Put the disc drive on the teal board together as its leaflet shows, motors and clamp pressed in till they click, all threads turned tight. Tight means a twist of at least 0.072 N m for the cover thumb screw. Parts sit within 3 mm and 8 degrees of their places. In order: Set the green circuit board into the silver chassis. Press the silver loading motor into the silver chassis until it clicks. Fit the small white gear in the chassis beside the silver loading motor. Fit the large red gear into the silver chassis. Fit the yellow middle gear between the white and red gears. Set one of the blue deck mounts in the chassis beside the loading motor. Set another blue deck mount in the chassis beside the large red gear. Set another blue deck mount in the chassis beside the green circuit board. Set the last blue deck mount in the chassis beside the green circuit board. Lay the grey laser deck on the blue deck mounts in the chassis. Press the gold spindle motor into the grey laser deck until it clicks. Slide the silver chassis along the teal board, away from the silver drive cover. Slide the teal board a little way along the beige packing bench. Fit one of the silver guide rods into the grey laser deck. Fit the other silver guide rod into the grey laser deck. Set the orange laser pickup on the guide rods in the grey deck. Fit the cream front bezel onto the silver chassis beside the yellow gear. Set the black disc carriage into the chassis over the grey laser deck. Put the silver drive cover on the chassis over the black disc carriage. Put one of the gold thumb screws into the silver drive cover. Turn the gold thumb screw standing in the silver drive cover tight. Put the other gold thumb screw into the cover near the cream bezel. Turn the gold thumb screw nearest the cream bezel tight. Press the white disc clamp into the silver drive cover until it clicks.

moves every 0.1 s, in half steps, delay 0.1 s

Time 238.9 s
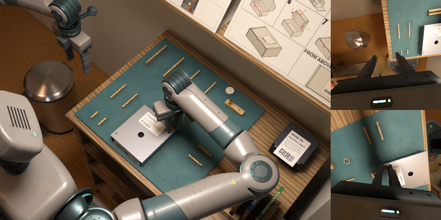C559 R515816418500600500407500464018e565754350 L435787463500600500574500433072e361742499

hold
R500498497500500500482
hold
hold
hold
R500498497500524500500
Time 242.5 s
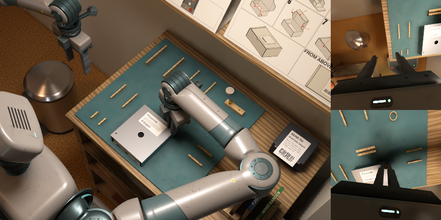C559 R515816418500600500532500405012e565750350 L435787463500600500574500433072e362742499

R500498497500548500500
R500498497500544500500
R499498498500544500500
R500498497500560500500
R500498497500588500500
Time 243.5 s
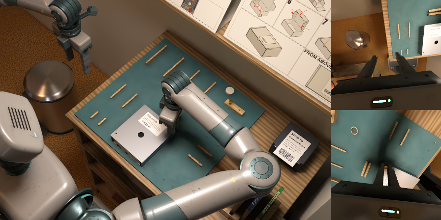C559 R515816418500600500457501410012e565749350 L435787463500600500574500433072e362742499

hold
R500496497500500500510
R500496497500500500506
R499498498
R499500498
R499500498500476500500
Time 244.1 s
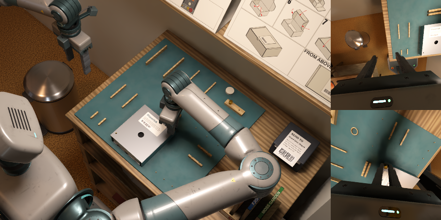C559 R515816418500600500457501410018e565749350 L435787463500600500574500433072e362742499

R499500498500430500500e502500499
R499498498500388500500
R500498497500366500500
R500498497500360500500
R500498497500358500500
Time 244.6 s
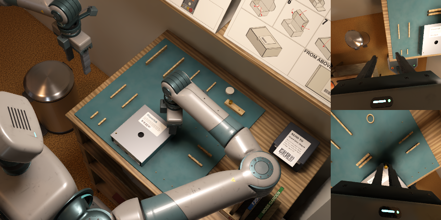C559 R515816418500600500519500402018e565750350 L435787463500600500574500433072e362742499

R499498498500358500500e502504499
R499498498502358499500
R499498498502358499500
R499498498502358499500
R500498497500358500500
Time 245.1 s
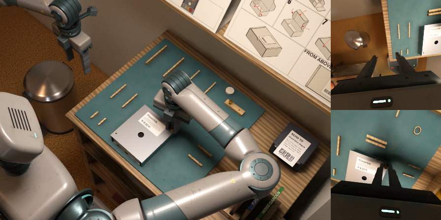C559 R514816418500600501595500469018e565751350 L435787463500600500574500433072e362742499

R500500497500358500500e498504504
R500498497500360500500
R499498498502360499500
R499500498502358499500
R500498500502358499500
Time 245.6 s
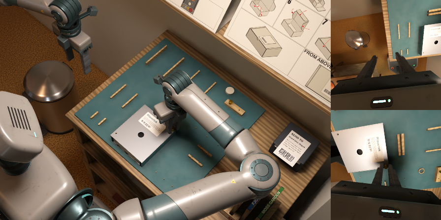C559 R515816418500600500574500567018e565752350 L435787463500600500574500433072e362742499

R502498499502358499500e500506500
R500498497502358499500
R500498497502358499500
R499498498500358500500e498502504
R499498498500358500500
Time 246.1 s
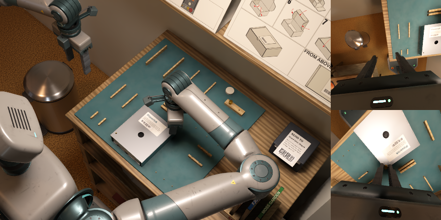C559 R515816418500600500477500597018e565754350 L435787463500600500574500433072e362742499

R499498498500358500500
R500500497502358499500
R500498497502358499500
R500498497502358499500e500504500
R499498498500358500500
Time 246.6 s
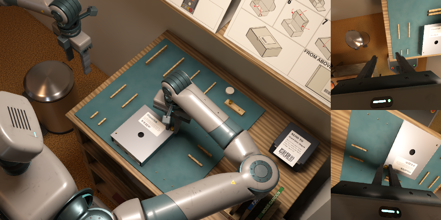C559 R515816418500600500404500527018e565755350 L435787463500600500574500433072e362742499

R499500498500384500500
R499500498500430500500
hold
R500498497500492500500
hold
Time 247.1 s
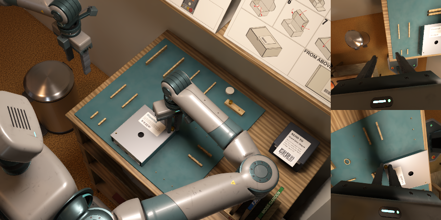C559 R515816419500600500406500465018e565755350 L435787463500600500574500433072e361742499

hold
hold
R499498498500500500482
hold
hold
hold
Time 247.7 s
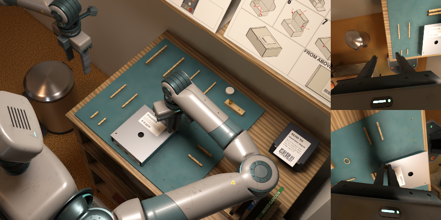C559 R515816418500600500406500465012e565755350 L435787463500600500574500433072e361742499

R499498498501524502500
R499498498501566502500e502496499
R499498498500604500500
R499498498500624500500
R499498498500630500500
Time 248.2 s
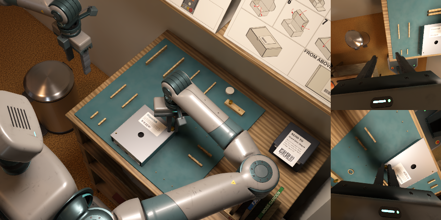C559 R515816418500600500401500514012e565754350 L435787463500600500574500433072e361742499

R499498498500632500500e500496500
R499498498500632500500
R499498498500632500500
R499498498500632503500
R499498498500630503500e502496499 Le504502499
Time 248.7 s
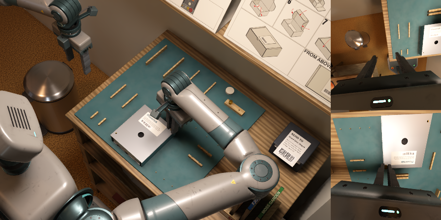C559 R515816418500600500457500590012e565754350 L435787463500600500574500433072e361742499

R500498497501630502500
R500498497500632500500
R500498497500632500500
R499498498500632500500
R499498498500632500500e498494504
